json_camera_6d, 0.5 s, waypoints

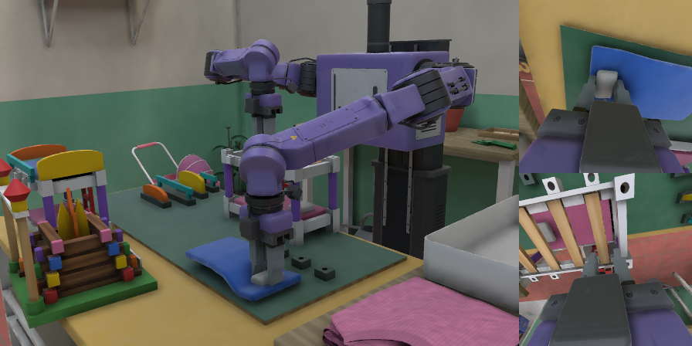R 13 -83 1286, 4 97 24, -64 -16 75, 30. L 14 182 901, 3 97 25, -63 -17 75, 35. Base. Camera 440, -3 -97 -25
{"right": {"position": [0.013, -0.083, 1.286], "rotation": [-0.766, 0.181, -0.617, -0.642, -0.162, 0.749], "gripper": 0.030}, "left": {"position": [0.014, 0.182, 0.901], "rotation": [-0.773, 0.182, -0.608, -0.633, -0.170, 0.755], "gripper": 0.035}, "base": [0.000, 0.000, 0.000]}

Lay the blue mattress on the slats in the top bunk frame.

{"right": {"position": [-0.090, -0.106, 1.355], "rotation": [-0.253, 0.246, -0.935, -0.967, -0.031, 0.254], "gripper": 0.027}, "left": {"position": [0.014, 0.186, 0.902], "rotation": [-0.773, 0.184, -0.607, -0.634, -0.169, 0.755], "gripper": 0.028}, "base": [0.000, 0.000, 0.000]}
